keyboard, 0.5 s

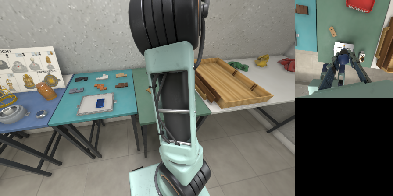R 135 329 537, -3 100 3, 85 1 53, 31. Base. Camera 549, 0 71 70, 100 0 0

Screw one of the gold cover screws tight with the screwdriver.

> a3 s1 i1 e64 x30
